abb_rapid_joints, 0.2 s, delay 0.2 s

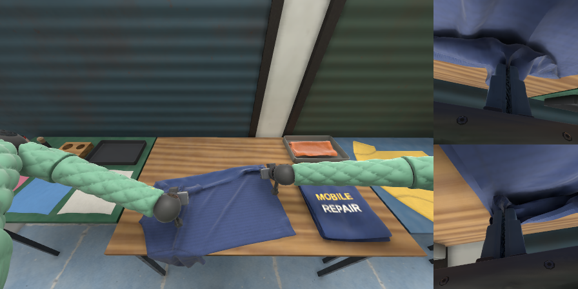R joints 78 60 -114 125 16 -55 87, 675 -257 846, 66 10 -74, -16 99 0, 2. L joints 81 47 -126 141 11 -88 117, 528 178 868, 68 8 -73, -11 99 0, 3. Torso joints 746. Base. Head 0 41. Camera 146 -1 1513, 75 0 -66, 0 -100 0
T_ROB_R: MoveAbsJ [78.3,60.4,-114.3,125.3,16.2,-54.8,87.3], vmax, fine, tool0;
T_ROB_R: g_MoveTo 2.0;
T_ROB_L: MoveAbsJ [81.1,47.4,-125.5,140.9,11.2,-87.8,117.1], vmax, fine, tool0;
T_ROB_L: g_MoveTo 2.7;
Set_torso [746.2];
Set_base [0.0,0.0,0.0];
Set_head [0.1,41.2];

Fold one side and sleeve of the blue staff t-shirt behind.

T_ROB_R: MoveAbsJ [75.5,60.5,-113.8,124.8,10.2,-54.2,89.8], vmax, fine, tool0;
T_ROB_R: g_MoveTo 0.0;
T_ROB_L: MoveAbsJ [75.1,47.7,-124.6,139.0,3.8,-88.5,116.1], vmax, fine, tool0;
T_ROB_L: g_MoveTo 0.0;
Set_base [0.1,0.0,0.0];
Set_head [0.1,41.1];
